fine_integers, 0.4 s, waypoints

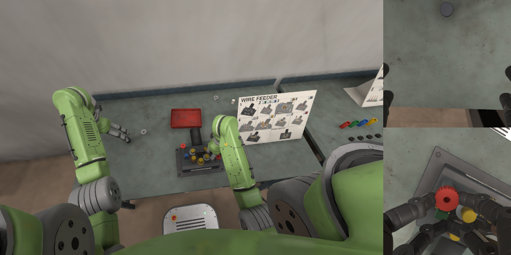R 365 -167 130, 0 0 -100, -47 88 0, 19, tips 18 -17 145, 18 18 146, -18 4 146, -18 -5 145. L 468 311 224, 0 0 -100, 0 -100 0, 126, tips 18 74 147, 18 -74 147, -18 -74 147, -18 74 147. Base. Head -8 58. Camera 100 -9 830, 52 -8 -85, -14 -99 0
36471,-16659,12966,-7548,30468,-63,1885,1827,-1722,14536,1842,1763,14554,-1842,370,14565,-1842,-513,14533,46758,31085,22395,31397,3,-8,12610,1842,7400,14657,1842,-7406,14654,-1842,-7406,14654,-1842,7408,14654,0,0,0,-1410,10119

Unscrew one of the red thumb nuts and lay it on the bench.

35644,-15933,12891,-16164,26944,-22,446,1894,1562,12601,1842,-2921,11356,-1842,-4023,10618,-1842,3848,10785,46763,31101,22375,31432,-2,-31,12610,1842,7400,14657,1842,-7406,14654,-1842,-7406,14654,-1842,7408,14653,-33,-16,-10,-1431,10093
